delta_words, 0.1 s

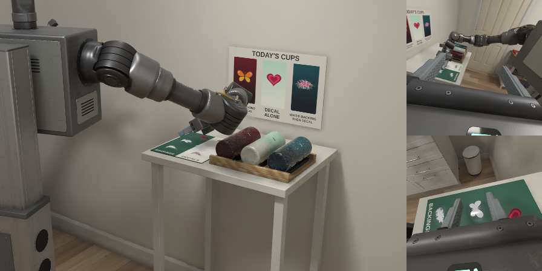R -59 602 1884, -70 55 46, 55 0 83, 48. L -455 298 1880, 88 7 -47, -47 -2 -88, 110. Base. Camera 640, 0 31 95, 100 -1 0

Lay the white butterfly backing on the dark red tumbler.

R down 6 tipnear 1 ccw 1 tipright 1 L right 0 B500500500
